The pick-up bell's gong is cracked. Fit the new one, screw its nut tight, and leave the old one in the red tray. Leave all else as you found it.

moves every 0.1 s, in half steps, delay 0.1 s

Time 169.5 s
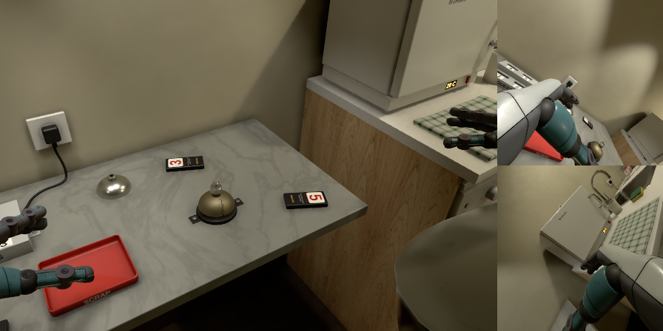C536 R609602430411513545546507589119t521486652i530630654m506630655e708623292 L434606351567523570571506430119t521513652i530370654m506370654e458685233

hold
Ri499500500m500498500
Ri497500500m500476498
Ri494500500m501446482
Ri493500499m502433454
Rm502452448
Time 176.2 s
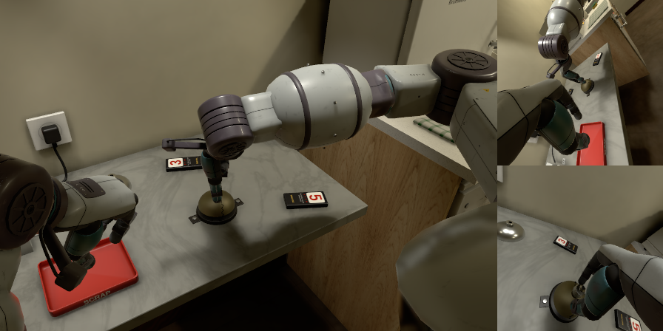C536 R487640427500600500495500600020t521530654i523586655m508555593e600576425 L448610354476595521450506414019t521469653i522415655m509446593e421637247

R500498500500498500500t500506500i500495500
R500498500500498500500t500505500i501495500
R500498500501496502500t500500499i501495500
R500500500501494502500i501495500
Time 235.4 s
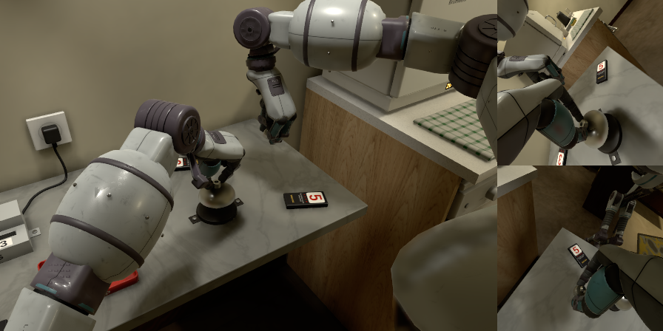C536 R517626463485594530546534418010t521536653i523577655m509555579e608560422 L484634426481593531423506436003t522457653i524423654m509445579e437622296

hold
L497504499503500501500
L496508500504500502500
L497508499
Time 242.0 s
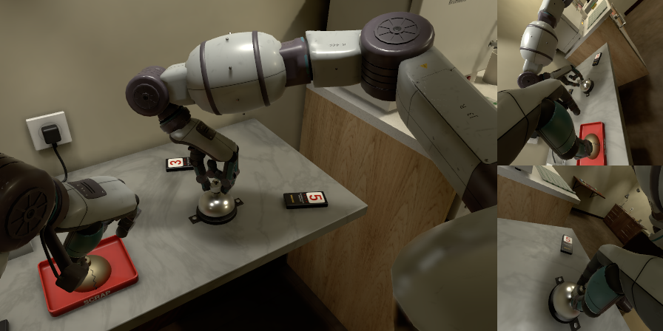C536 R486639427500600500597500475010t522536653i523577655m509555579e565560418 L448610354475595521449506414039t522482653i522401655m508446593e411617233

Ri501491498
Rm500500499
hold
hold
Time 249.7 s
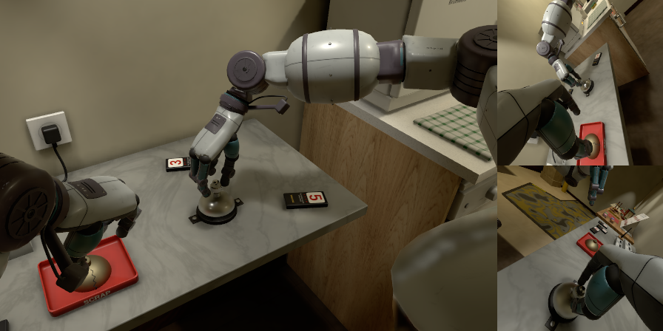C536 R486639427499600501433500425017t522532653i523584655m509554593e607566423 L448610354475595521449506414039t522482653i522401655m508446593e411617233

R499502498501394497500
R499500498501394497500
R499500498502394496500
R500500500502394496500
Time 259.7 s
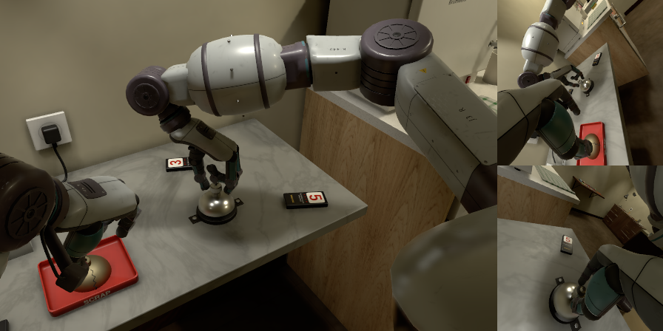C536 R486639427501600500597499474017t522532653i523584654m509554593e565563419 L448611354475595521449506414039t522482653i522401655m508446593e411617233

R500500500500504500500t500504500
R501500502500504500500t500503500i500497500
R500500500500508500500t500498500i500497500
R500500500500526500500i500497500
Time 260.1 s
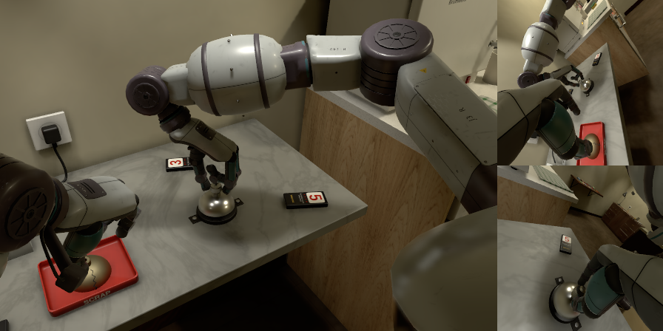C536 R486639427500600501596500472012t521535653i523581654m509554593e565563419 L448611354475595521449506414039t522482653i522401655m508446593e411617233

R500500500500548500500i500497500
R500502500498576501500t501501500i500501500
R500502500498598501500t501507499i501496499m500500499
R498500501498610501500t501512497i501490497m500499496
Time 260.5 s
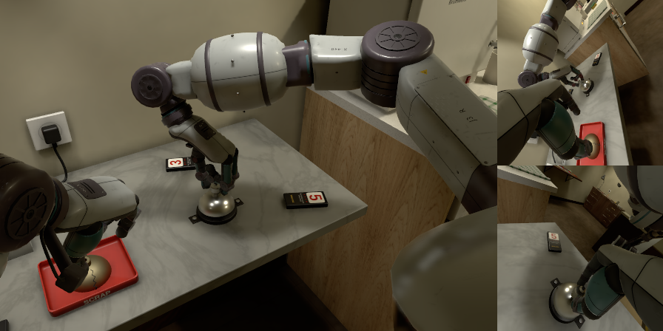C536 R486639427501600501582500443013t521533653i523579655m509554593e566564420 L448611354475595521449506414039t522482653i522401655m508446593e411617233

R500500500498612501500t501515496i502486496
R501500502499614503500t502513497m500500496
R501498502498614504500t503513497m500500496
R501498502498612504500m500500496
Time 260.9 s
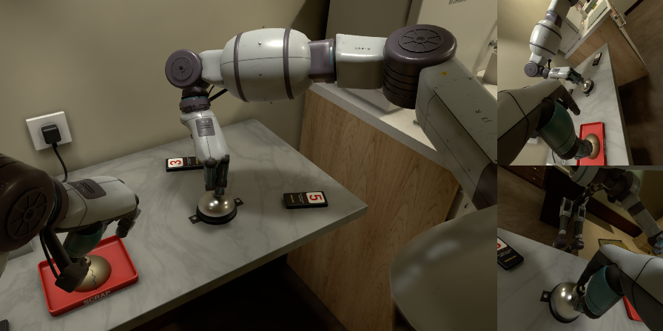C536 R486639427502600501516501401008t520537652i524577654m509554589e580566423 L448611354475595521449506414039t522482653i522401655m508446593e411617233

R501500502498612504500m500500496e620506504
R501498502499610503500m500500496
R503498501500604504500
R502498499500594504500m500500496
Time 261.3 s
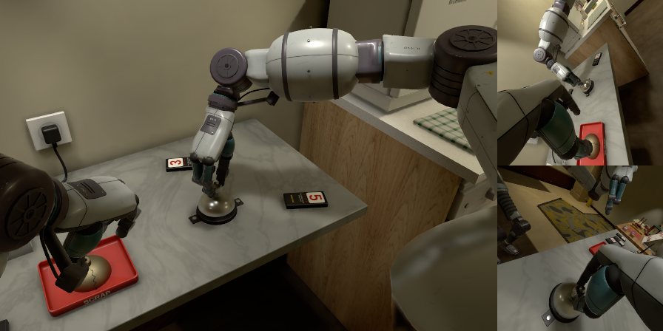C536 R486639428502600500440501420008t520537652i524577654m509554584e602565423 L448611354476595521449506414039t522482653i522401655m508446593e411617233

R502500499500584504500
R502500499500576504500
R502498499500568504500t504513497m500502498
R502498499501562502500
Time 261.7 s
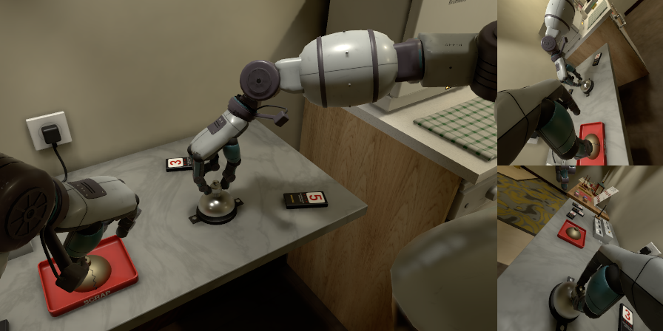C536 R486639428501600499405501470008t520537653i524577654m509554580e617561420 L448611354475595521449506414039t522482653i522401655m508446593e411617233

R502500499501558502500e514458484
R502500499501556502500
R502500499503554501500
R501500497502554499500e491462489
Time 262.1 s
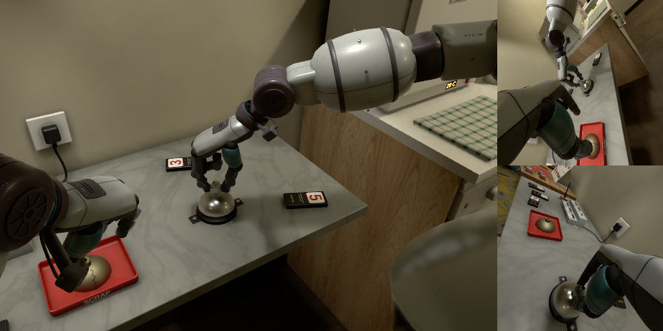C536 R486639428500600498401500513009t520537653i524577654m509556578e621552417 L448611354475595521449506414039t522482653i522401655m508446593e411617233

R501500497502554499500e496498500
R502500499503556501500e499526510
R502500499503564501500e489542516
R500500500503576501500e468532517
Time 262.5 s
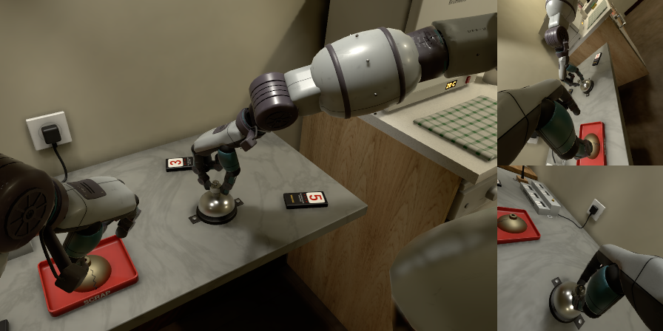C536 R486639428500600499413501550009t520537653i524577654m509556578e620550417 L448611354475595521449506414039t522482653i522401655m508446593e411617233

R500500500502586499500
R501500497502596499500e413472504
R499500498502604499500
R499500498502608499500
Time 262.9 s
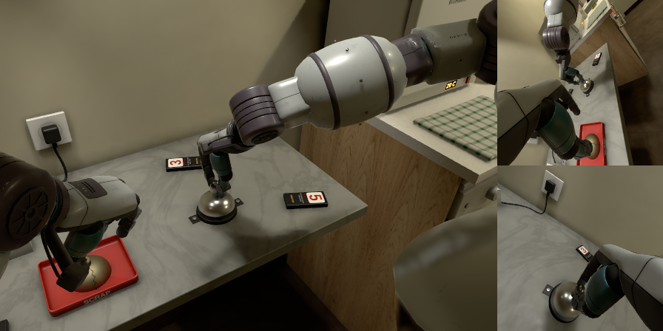C536 R487639428499600498457501590009t521537653i524577654m509556578e609551419 L448610354475595521449506414039t522482653i522401655m508446593e411617233

R499500498502610496500e370470491
R499500498501612494500
R499500498500614496500
R499500498501614497500
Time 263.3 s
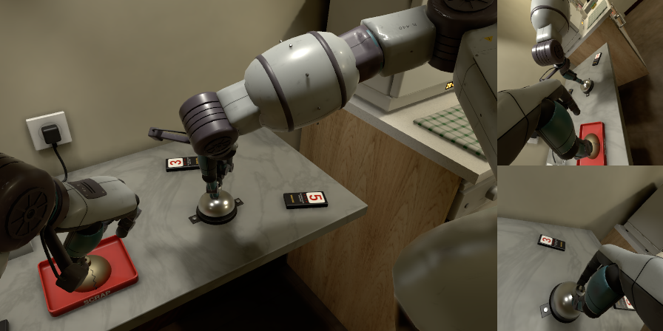C536 R487639427498600499533501594009t521537653i524577654m509556578e586546418 L448610354475595521449506414039t522482653i522401655m508446593e411616233

R499500498500604496500e414514490
R499500498500566496500
R500500500500526496500
R500498500
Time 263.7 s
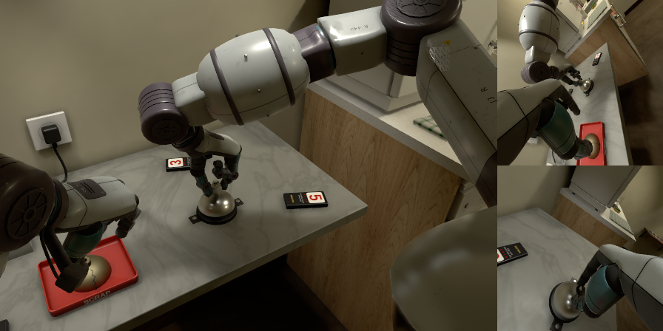C536 R487640427499600500586501552009t521537653i524577654m509556578e570547416 L448611354475595521449506414039t522482653i522401655m508446593e411617233

Rt505514497
Rt503510498i501491498
R500500500500498500500t501503499i501497499
R500500500500494500500t499500500i500500499
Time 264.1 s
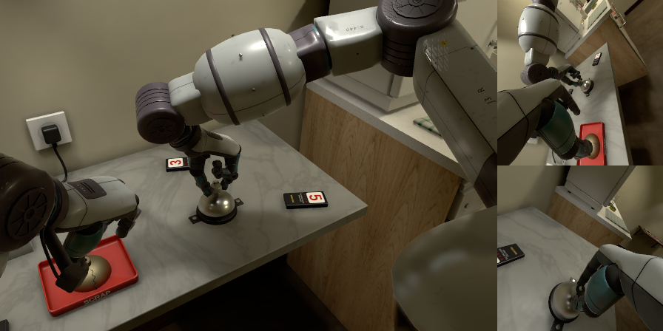C536 R487639427500600500587500550009t521537653i524577654m509556578e569547415 L448611354475595521449506414039t522482653i522401655m508446593e411617233

R500500500500484500500t499499500i500500499
R501500502500468500500i500501500
R501500502501440502500t500499499e544492506
R501500502501412502500t500497499i500502500
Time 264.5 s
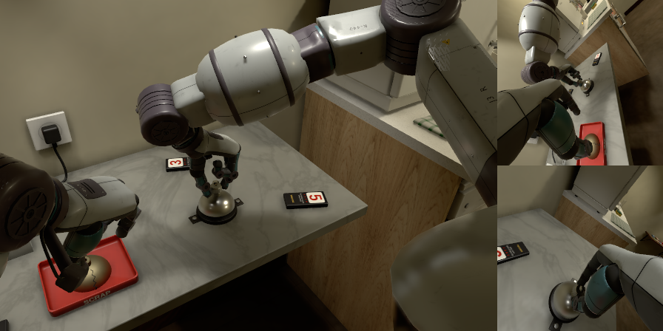C536 R487639427500600500580500560012t521535653i523579654m509556578e571546415 L448611354475595521449506414039t522482653i522401655m508446593e411617233

R501500502501396502500i500502500e590500513
R501498502501392502500t500498500i499502500m500500502
R500500500501392502500t500499501i499502501m500499507
R500500500501394502500i499502501m500498509
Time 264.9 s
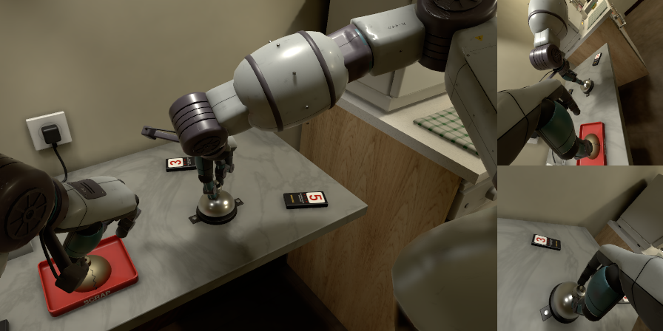C536 R486639428500600500524500597016t521532652i523581654m509556579e587546418 L448611354476595521449506414039t522482653i522401655m508446593e411617233

R500500500501394502500m500497507e625538508
R501500502499394503500t501500500i500501500m500499505
R501500502499400503500m500499504e596526495
R499500503499408503500m500500503e565484483
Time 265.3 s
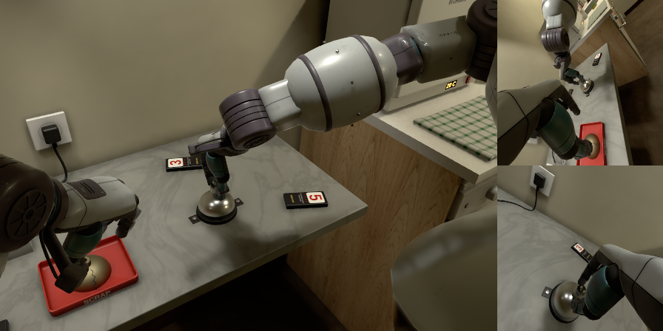C536 R486639427501600500450500587016t521532653i523583655m509553588e610552419 L448611354476595521449506414039t522482653i522401655m508446593e411617233

R498498501499420503500m500500503e538468481
R497498499498434501500m500501502
R498500501497442502500e517500497
R499502503497444502500m499501501
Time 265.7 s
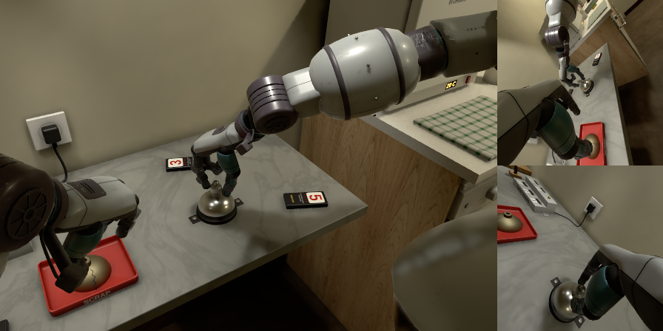C536 R486639427501600501411500545016t521532653i523584655m509553592e619548416 L448610354475595521449506414039t522482653i522401655m508446593e411617233

R499498503498444501500
R498498501498444501500
R500500500498446501500
R500502500498446501500
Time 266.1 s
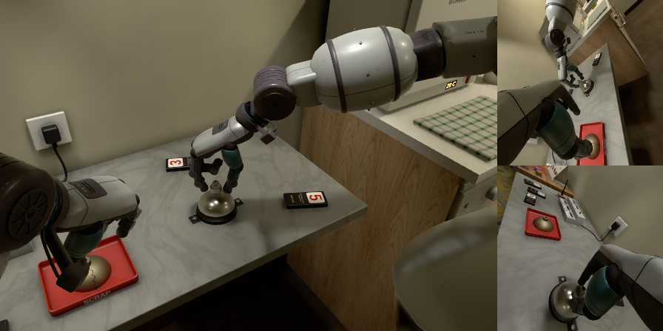C536 R486639427500600500400500506017t521532653i523584655m508554593e620553417 L448610354475595521449506414039t522482653i522401655m508446593e411617233

R500500500497440499500
R500500500497432499500
R497500499500426500500
R497502499500416500500
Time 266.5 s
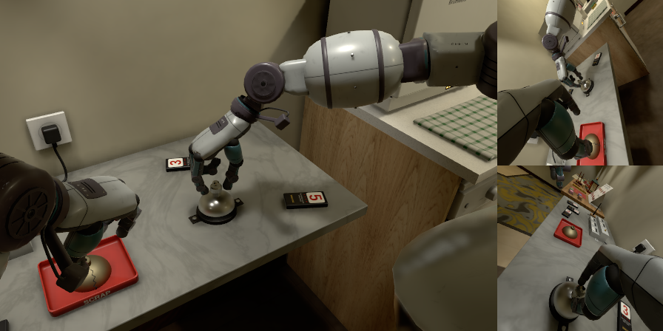C536 R486639427500600500407500464017t521532653i523584655m508554593e617561420 L448610354475595521449506414039t522482653i522401655m508446593e411616233

R499502498499406498500
R499502498499398498500
R497502499501394497500
R499500498500394496500
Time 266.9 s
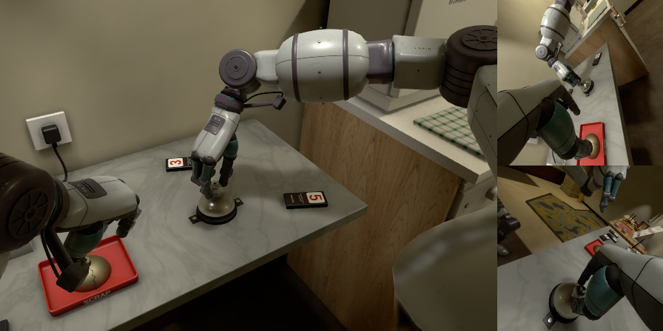C536 R486639427499600500448499414017t521532653i523584655m508554593e602566423 L448611354475595521449506414039t522482653i522401655m508446593e411616233

R499500498501394494500
R499500498502394496500
R500500500502394496500
R502500499502394496500
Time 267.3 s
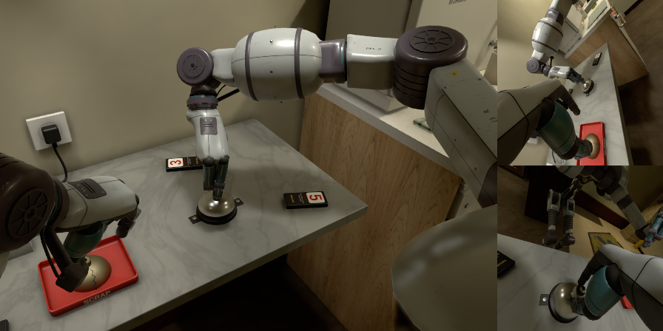C536 R486639427498600500522500402017t521532653i523584655m508554593e580566423 L448611354475595521449506414039t522482653i522401655m508446593e411616233

R503500501504392495500
R503500501505392497500
R501500502505396497500
R500500500505428497500e482494494
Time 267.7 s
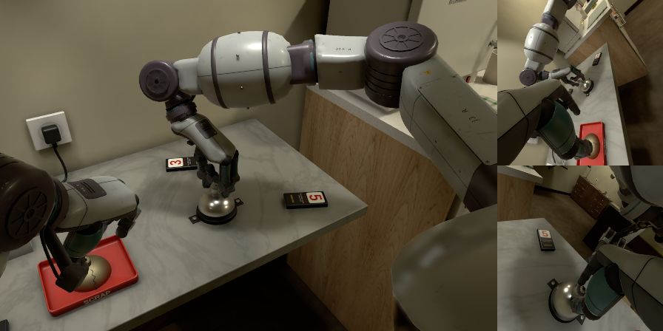C536 R486639427499600499583501445017t521532653i523584655m508554593e567564420 L448611354475595521449506414039t522482653i522401655m508446593e411616233

R500498500503468498500
hold
R499498503502500499500
Ri500499500
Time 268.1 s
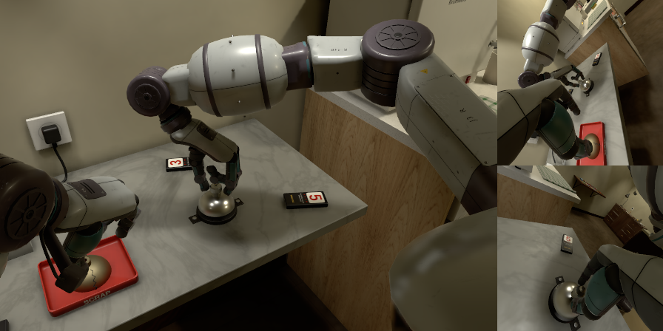C536 R486639427500600500597500475017t521532653i523584655m508554593e566563419 L448610354475595521449506414039t522482653i522401655m508446593e411617233

R500500500502502499500t500504500i500495500
hold
R501500502500502500500t500504500i501495500
R501500502500504500500t500499500i501494500
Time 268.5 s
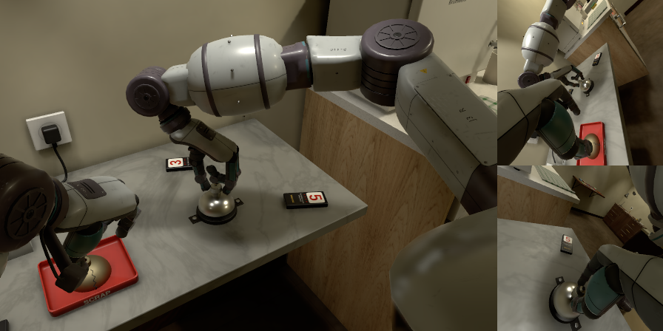C536 R486639427500600500597500474013t521534653i523581655m508554593e565563419 L448611354475595521449506414039t522482653i522401655m508446593e411617233

hold
R500500500500506500500t500503499i500498499
R497500499500522500500t501508498i501493497m500500497
R497502499500542500500t501513497i501489496m501499496
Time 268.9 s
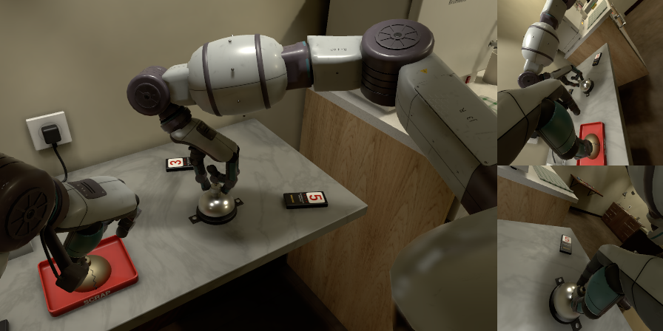C536 R487639427500600500596500471012t521534653i524577655m508554593e565563419 L448610354475595521449506414039t522482653i522401655m508446593e411617233

R497502499500570500500t502513497i502487496m501500496
R500500500498596501500t501513497i502486496m500500496
R498500501498610501500i502485496m500500496
R498500501498612501500m500500496
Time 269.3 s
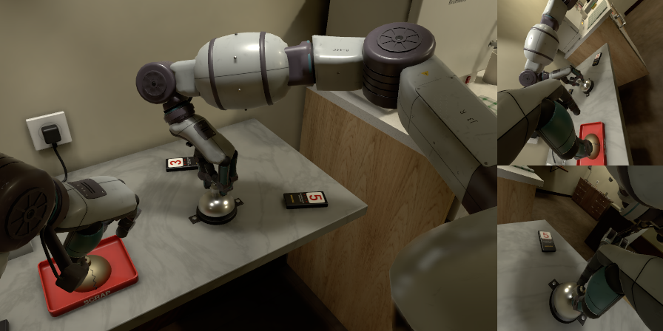C536 R486639427501600501572500431009t521537653i524577654m509554588e568565420 L448611354475595521449506414039t522482653i522401655m508446593e411617233

R498500501498612501500t502513497m500500496
R498500501498612504500
R499500503498614504500t503513497m500500496
R499500503499614503500
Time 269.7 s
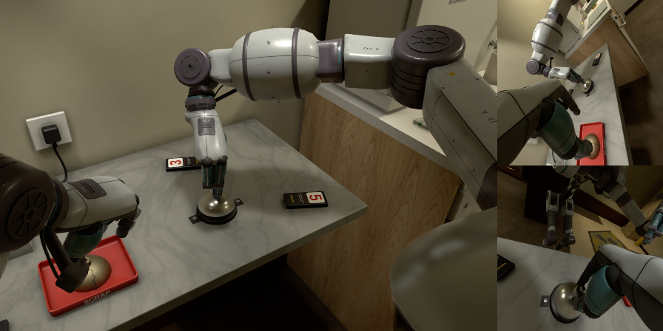C536 R486640427502600501500501400008t520537653i524577655m509554583e584566423 L448611354475595521449506414039t522482653i522401655m508446593e411617233

R501500502499612503500
R501500502500608504500m500501498
R501500502500598504500
R501500502500586504500
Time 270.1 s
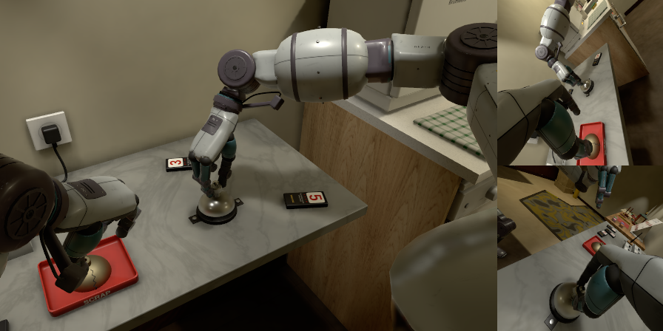C536 R486640427502600500428502430009t521537653i524577655m509554580e606564423 L448611354476595521449506414039t522482653i522401655m508446593e411617233

R501500502500578504500e563480484
R503500501500570504500
R503500501502564503500
R503500501501558502500
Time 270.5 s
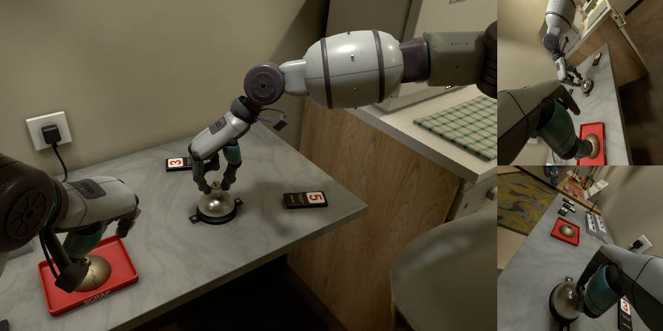C536 R486640428501600499402500481009t521537653i524577655m509555579e619559419 L448610354475595521449506414039t522482653i522401655m508446593e411617233

R501500502501556502500
R501500502502556499500e486426478
R503500501502556499500e481438481
R502502499502554499500e490480495
